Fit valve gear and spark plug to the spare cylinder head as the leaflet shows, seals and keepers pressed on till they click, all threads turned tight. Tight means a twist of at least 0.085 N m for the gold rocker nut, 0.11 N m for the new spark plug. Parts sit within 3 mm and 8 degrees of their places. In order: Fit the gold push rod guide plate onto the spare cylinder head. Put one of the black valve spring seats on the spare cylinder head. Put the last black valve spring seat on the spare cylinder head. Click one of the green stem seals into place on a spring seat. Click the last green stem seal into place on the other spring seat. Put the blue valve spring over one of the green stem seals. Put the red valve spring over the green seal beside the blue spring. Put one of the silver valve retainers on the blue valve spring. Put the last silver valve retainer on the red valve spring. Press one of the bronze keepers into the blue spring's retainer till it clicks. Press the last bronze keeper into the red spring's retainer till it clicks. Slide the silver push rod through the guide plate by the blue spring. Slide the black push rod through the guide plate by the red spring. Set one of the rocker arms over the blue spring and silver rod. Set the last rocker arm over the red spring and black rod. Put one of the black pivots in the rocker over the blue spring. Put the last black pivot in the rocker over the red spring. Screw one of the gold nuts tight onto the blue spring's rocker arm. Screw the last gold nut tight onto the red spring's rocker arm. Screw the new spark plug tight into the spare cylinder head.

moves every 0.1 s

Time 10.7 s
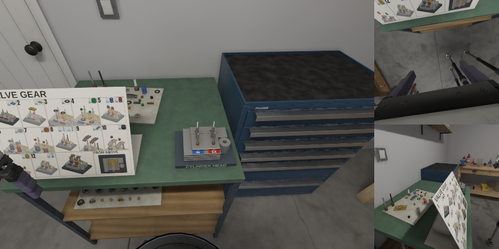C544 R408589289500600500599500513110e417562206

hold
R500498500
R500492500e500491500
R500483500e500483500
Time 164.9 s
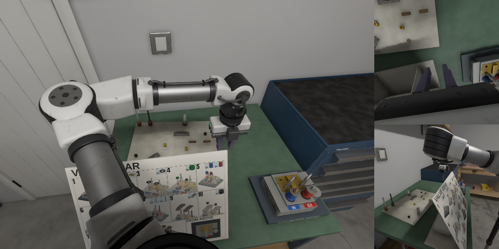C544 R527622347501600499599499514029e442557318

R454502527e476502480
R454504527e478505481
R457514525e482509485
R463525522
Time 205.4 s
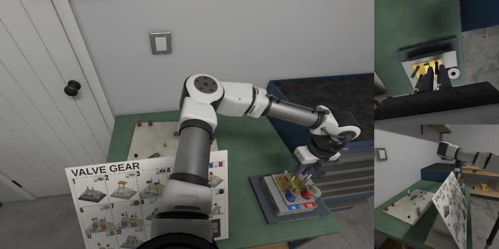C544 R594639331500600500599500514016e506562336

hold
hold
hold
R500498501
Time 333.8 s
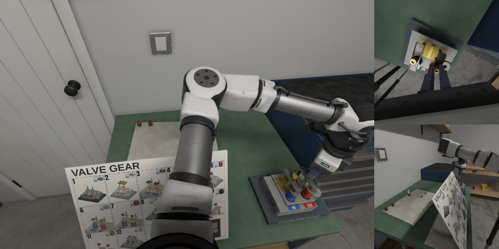C544 R595628324500600500576500565013e507557335

R500500500500549500500e499508502
R500500500500552500500
R500500500500553500500e499509502
R500500500500553500500
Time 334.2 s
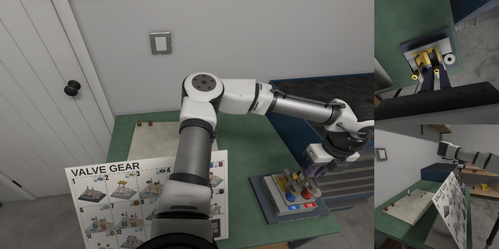C544 R595628324500600500600500494013e507561336

R500500500500552501500e500506501
R500500500500552501500
R500500500500552500500e500505501
R500500500500553500500
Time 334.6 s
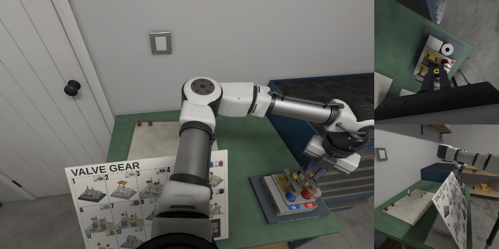C544 R595628324500600500567500425013e506564337

R500500500501553500500e499506501
R500500500501552500500
R500500500500552500500e502504500
R500500500500553501500
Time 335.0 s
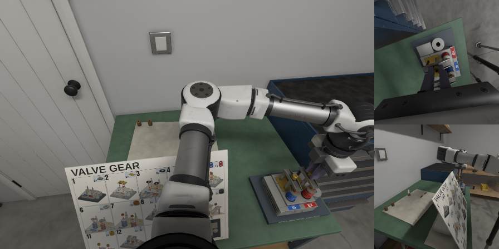C544 R596628324500600500494500400013e506567337

R500500500501553500500e500505501
R500500500501552500500
R500500500500552500500e501502500
R500500500500553500500
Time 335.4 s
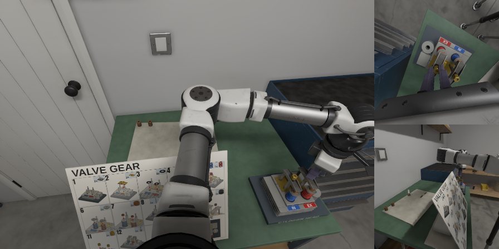C544 R596628324500600500425500434013e506569338

R500500500501553500500
R500500500501553500500e502503500
R500500500500552501500
R500500500500552501500e501501500
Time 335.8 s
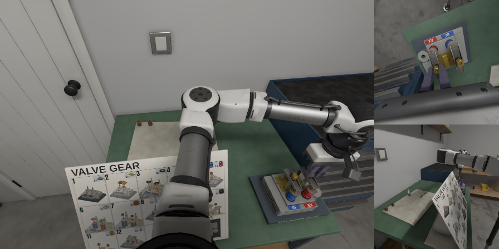C544 R596628324500600500400500497013e507571338

R500500500500553500500
R500500500500553500500
R500500500500551500500e501502500
R500500500500544500500
